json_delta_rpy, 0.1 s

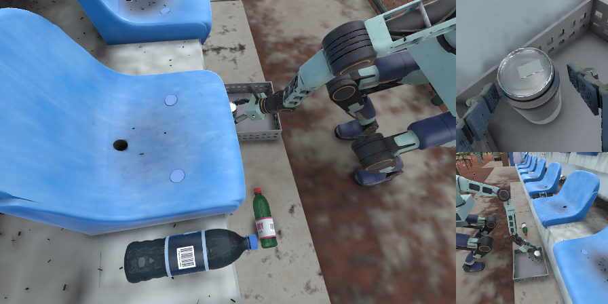R 577 -210 176, 66 -39 -64, -51 -86 0, 94. Camera 712 409 1049, -10 -44 -89, -99 16 3

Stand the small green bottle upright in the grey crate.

{"arm": {"position": {"x": -2.7, "y": 1.6, "z": 5.1}}}
